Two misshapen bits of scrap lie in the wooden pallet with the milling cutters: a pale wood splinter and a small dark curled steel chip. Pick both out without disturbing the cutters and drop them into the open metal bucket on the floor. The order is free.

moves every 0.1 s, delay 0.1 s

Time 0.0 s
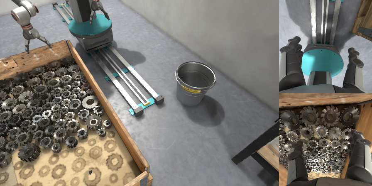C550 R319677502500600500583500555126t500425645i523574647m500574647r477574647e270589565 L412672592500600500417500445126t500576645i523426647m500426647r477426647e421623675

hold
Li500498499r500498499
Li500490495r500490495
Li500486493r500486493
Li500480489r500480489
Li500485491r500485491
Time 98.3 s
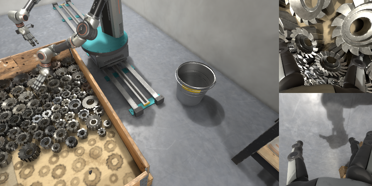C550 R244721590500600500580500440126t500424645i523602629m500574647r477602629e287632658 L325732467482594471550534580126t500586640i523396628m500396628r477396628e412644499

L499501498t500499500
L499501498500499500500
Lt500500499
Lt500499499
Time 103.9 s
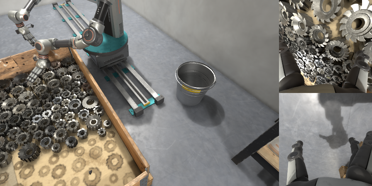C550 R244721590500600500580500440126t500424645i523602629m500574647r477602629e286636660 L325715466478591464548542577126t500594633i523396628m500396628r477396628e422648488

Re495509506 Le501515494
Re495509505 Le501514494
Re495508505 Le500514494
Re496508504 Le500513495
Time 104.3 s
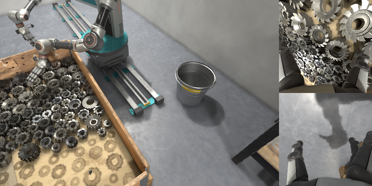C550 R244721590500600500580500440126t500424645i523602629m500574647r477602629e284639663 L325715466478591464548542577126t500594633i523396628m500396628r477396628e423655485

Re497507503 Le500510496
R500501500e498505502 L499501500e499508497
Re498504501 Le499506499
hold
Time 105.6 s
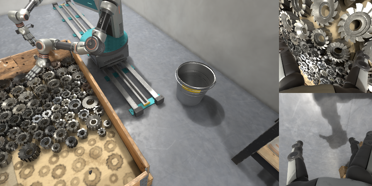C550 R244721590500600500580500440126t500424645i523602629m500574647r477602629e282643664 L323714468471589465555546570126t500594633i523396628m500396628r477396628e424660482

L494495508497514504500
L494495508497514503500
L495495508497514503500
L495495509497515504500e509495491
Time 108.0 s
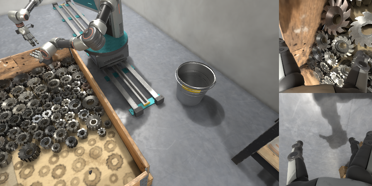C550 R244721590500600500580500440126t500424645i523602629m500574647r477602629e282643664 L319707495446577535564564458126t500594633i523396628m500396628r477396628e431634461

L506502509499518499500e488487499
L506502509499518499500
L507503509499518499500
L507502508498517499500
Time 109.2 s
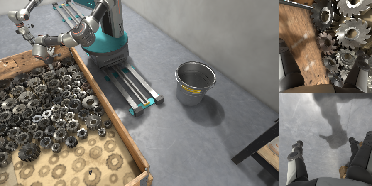C550 R244721590500600500580500440126t500424645i523602629m500574647r477602629e282643664 L332710505490581557511558419126t500594633i523396628m500396628r477396628e417630465

L509503502499517499500
L508503501499515499500
L507502501498513499500
L506501501498509499500
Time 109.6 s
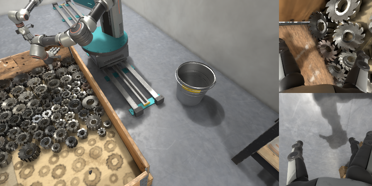C550 R244721590500600500580500440126t500424645i523602629m500574647r477602629e282643664 L335711505503582557495557418126t500594633i523396628m500396628r477396628e413631467

L504501500499506499500
L502501500500504500500
hold
hold
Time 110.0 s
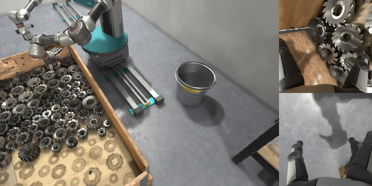C550 R244721590500600500580500440126t500424645i523602629m500574647r477602629e282643664 L337712505508583556488556418126t500594633i523396628m500396628r477396628e412631468

hold
L499503500
L499506500499499500500e498499501
L499509500499497500500
L499511500499497500500
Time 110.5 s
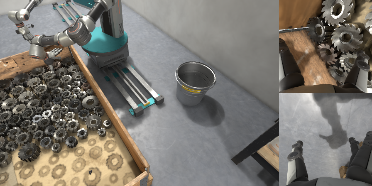C550 R244721590500600500580500440126t500424645i523602629m500574647r477602629e282643664 L337714505507583555490555417126t500594633i523396628m500396628r477396628e411631468

L499514500499498500500
L500514500
L500514500
L500514500
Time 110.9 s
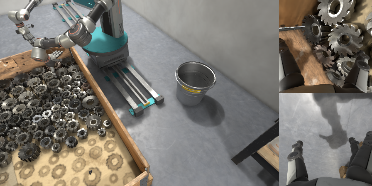C550 R244721590500600500580500440126t500424645i523602629m500574647r477602629e282643664 L336719505506584554491555417126t500594633i523396628m500396628r477396628e411633470

L500514500
L500513500
L500511499
L500508500
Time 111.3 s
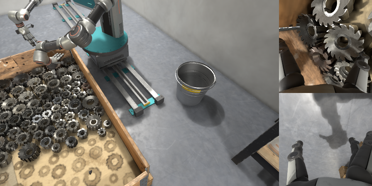C550 R244721590500600500580500440126t500424645i523602629m500574647r477602629e282643664 L336725505506584554491555417126t500594633i523396628m500396628r477396628e410637473

L500505500
L500503500
L500502500
hold
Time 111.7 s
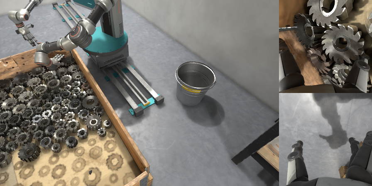C550 R244721590500600500580500440126t500424645i523602629m500574647r477602629e282643664 L336728505506584554491555417126t500594633i523396628m500396628r477396628e409639474

hold
L500501500
hold
L500501500
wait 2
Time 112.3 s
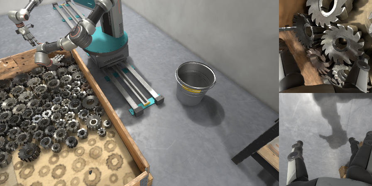C550 R244721590500600500580500440126t500424645i523602629m500574647r477602629e282643664 L336728505506584554491555417126t500594633i523396628m500396628r477396628e409639474

hold
hold
L500501500
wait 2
L500500500500499500500
L499500500499498500500e500496498
L498501500498497500500
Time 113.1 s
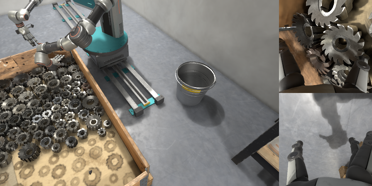C550 R244721590500600500580500440126t500424645i523602629m500574647r477602629e282643664 L336728505506584554491554417126t500594633i523396628m500396628r477396628e409639474

L498501499498496500500
L498501499498496500500
hold
hold
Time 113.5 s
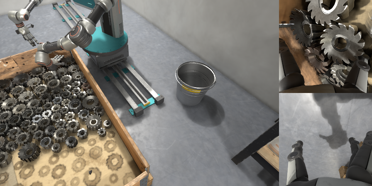C550 R244721590500600500580500440126t500424645i523602629m500574647r477602629e282643664 L335729505503586552496552415126t500594633i523396628m500396628r477396628e409638473

hold
L499501500499499500500
L500502500498499500500
L500501500
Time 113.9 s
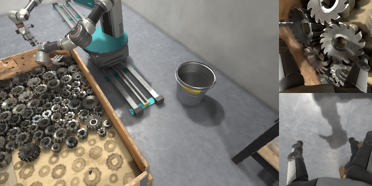C550 R244721590500600500580500440126t500424645i523602629m500574647r477602629e282643664 L335729505502586550497550414126t500594633i523396628m500396628r477396628e410638473

hold
hold
L501501500498502501500
L502503500497502501500t500501499
L502503500497502500500
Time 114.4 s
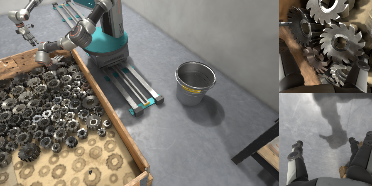C550 R244721590500600500580500440126t500424645i523602629m500574647r477602629e282643664 L335729505502587549495549413126t500594633i523396628m500396628r477396628e410638473

L502503500497502500500t500502498
Lt500503497
Lt500504497
L500500500
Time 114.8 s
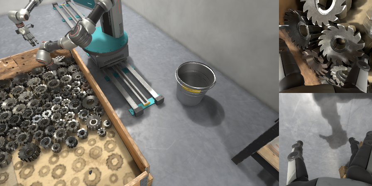C550 R244721590500600500580500440126t500424645i523602629m500574647r477602629e282643664 L336730505503589546493546411126t500593634i523396628m500396628r477396628e410637473

Lt500505497
hold
Lt500504498
L500499500t500503498
L500498500t500503498
L500498500499500500500t500502498
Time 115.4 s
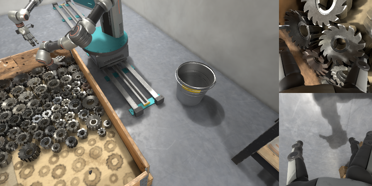C550 R244721590500600500580500440126t500424645i523602629m500574647r477602629e282643664 L336730505503589546493546412126t500594634i523396628m500396628r477396628e410637473

Lt500501499
Lt500499500
hold
Lt500497501
L500499499501500500500
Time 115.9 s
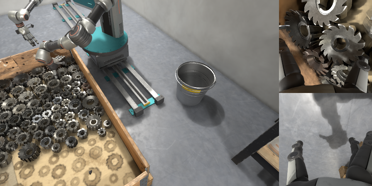C550 R244721590500600500580500440126t500424645i523602629m500574647r477602629e282643664 L336730505503589545493545411126t500593633i523396628m500396628r477396628e410637472

L501496498504501500500t500499501
L502494498507502499500t500502500
L504493497509503499500t500502499
L505494497509504499500
